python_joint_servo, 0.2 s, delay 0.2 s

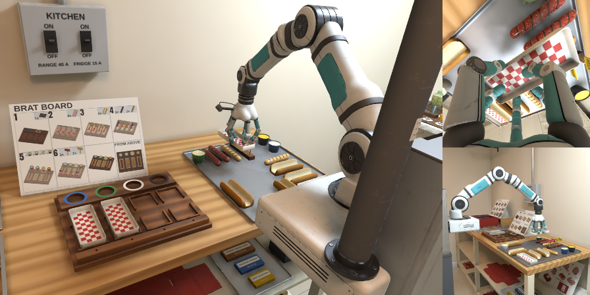R joints 11 46 81 0 52 76, 678 -122 138, 1 -1 -100, 5 -100 1, 65, tips 0 -44 147, 28 -9 144, 23 32 146, -22 31 146, -28 -9 144. Torso joints 762. Base. Camera -286 631 688, 74 -51 -44, -53 -84 9
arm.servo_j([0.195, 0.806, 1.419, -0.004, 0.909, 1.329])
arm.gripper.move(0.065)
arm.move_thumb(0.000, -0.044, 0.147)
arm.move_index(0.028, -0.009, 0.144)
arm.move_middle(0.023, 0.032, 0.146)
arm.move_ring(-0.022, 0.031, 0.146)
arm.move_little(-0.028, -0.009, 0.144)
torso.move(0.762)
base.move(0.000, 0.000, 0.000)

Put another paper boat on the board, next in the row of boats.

arm.servo_j([0.050, 0.718, 1.615, -0.006, 0.807, 1.490])
arm.gripper.move(0.050)
arm.move_thumb(0.000, -0.034, 0.145)
arm.move_index(0.029, -0.010, 0.144)
arm.move_middle(0.023, 0.023, 0.144)
arm.move_ring(-0.023, 0.024, 0.145)
arm.move_little(-0.029, -0.010, 0.144)
